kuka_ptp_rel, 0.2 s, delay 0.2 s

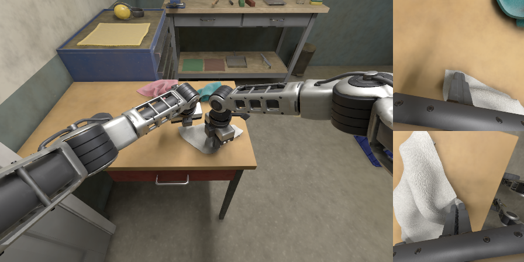R joints 78 13 -110 66 89 -65 -62, 503 -74 830, 0 -1 -100, -90 -44 1, 3. L joints 58 0 -66 45 32 -71 -122, 607 47 834, 36 9 -93, 23 -97 0, 0. Torso joints 474. Base. Head 0 49. Camera 118 0 1345, 66 0 -75, 0 -100 0

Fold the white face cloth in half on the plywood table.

R: PTP_REL {A1 1.87, A2 0.93, A3 0.57, A4 2.17, A5 0.64, A6 -1.49, A7 0.74}
R: GRIP(1.6)
L: PTP_REL {A1 1.00, A2 1.01, A3 0.25, A4 2.86, A5 0.73, A6 -2.57, A7 0.39}
L: GRIP(1.3)
SET_torso({t1 -16.2})
